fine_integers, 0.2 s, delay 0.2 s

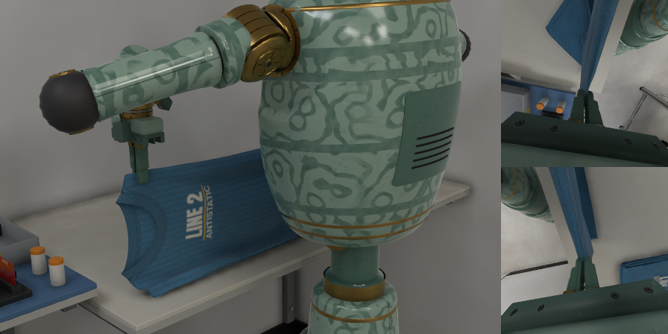R 290 -305 245, 0 0 -100, 100 0 0, 4. L 289 310 244, 0 0 -100, -100 0 0, 4. Base. Camera -793 1041 614, 70 -66 -27, -69 -72 -2
28951,-30453,24544,-22235,-22175,30,388,28855,31000,24419,-22171,22231,22,421,0,0,0

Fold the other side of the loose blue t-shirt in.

29663,-30504,24215,-22239,-22177,41,541,29626,30989,24159,-22263,22129,161,0,0,-6,0
